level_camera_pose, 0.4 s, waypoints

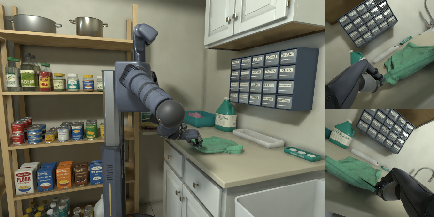R 190 330 973, 50 82 26, 82 -55 15, 0, tips 15 39 125, 23 51 126, 4 50 126, -12 47 122, -28 49 109. L 150 329 1204, 56 83 -1, -82 56 -14, 0, tips 12 -45 123, 21 -49 125, 4 -51 126, -13 -47 122, -28 -49 109. Base. Camera 1286, 0 13 99, 100 -1 0
R548582493550582526582445515000t500500500i500500500m500500500r500500500l500500500 L537582551556583499418556486000t500500500i500500500m500500500r500500500l500500500 B500500500

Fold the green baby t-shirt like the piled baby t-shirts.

R544586493548584526583447515000t502519493i498489496m501494497 L534586550553585499416553485000t504489496i499509496m500505497r500499500l500499500
